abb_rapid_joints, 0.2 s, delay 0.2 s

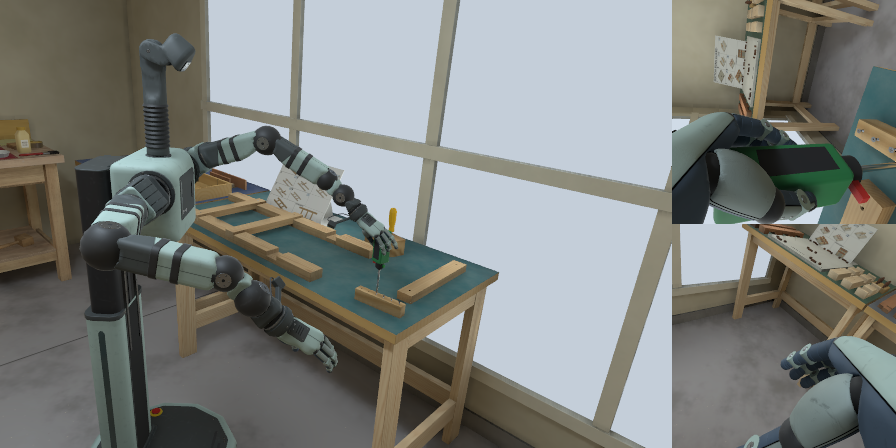R joints 128 86 42 91 35 -4 -50, 515 -477 170, 19 42 -89, 91 -41 0, 77, tips 13 -5 105, 18 84 105, 3 84 106, -11 85 102. L joints 118 -12 2 63 -10 -5 -42, 714 52 209, 41 25 -88, -61 79 -7, 36, tips 11 -21 106, 22 -68 106, 4 -70 107, -12 -93 101. Torso joints 812. Base. Camera 495 -1331 766, 5 94 -33, 100 -3 7
T_ROB_R: MoveAbsJ [128.2,86.0,41.8,91.1,34.9,-3.6,-49.7], vmax, fine, tool0;
T_ROB_R: g_MoveTo 76.9;
T_ROB_R: Set_thumb [13.1,-5.3,104.6];
T_ROB_R: Set_index [17.5,84.0,105.4];
T_ROB_R: Set_middle [2.9,84.5,105.7];
T_ROB_R: Set_ring [-11.0,84.7,102.4];
T_ROB_L: MoveAbsJ [117.7,-12.4,1.9,62.9,-10.2,-5.2,-41.7], vmax, fine, tool0;
T_ROB_L: g_MoveTo 35.8;
T_ROB_L: Set_thumb [10.9,-20.5,105.6];
T_ROB_L: Set_index [22.3,-68.2,106.2];
T_ROB_L: Set_middle [4.5,-69.8,106.6];
T_ROB_L: Set_ring [-11.6,-93.3,100.6];
Set_torso [812.1];
Set_base [0.0,0.0,0.0];

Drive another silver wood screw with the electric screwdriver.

T_ROB_R: MoveAbsJ [128.3,86.1,41.8,91.1,35.0,-3.6,-49.7], vmax, fine, tool0;
T_ROB_R: g_MoveTo 77.2;
T_ROB_R: Set_middle [3.0,85.1,105.6];
T_ROB_R: Set_ring [-11.0,84.8,102.3];
T_ROB_L: MoveAbsJ [118.4,-12.5,2.0,64.3,-10.3,-4.4,-41.6], vmax, fine, tool0;
T_ROB_L: g_MoveTo 20.9;
T_ROB_L: Set_thumb [16.2,-56.8,90.4];
T_ROB_L: Set_index [19.9,-50.1,103.4];
T_ROB_L: Set_middle [3.9,-56.1,104.0];
T_ROB_L: Set_ring [-11.4,-92.5,101.0];
